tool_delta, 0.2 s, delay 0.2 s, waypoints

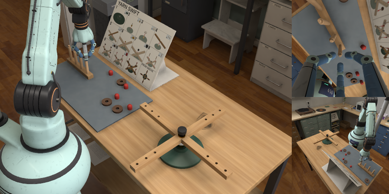R -284 908 1347, 0 100 -1, 96 0 -28, 27, tips 0 -22 147, 19 11 146, -19 11 146. Base. Camera 1039, 0 65 76, 100 1 0

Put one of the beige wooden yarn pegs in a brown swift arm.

R501499559500500500501t500500500i500500500m500500500 B500500500
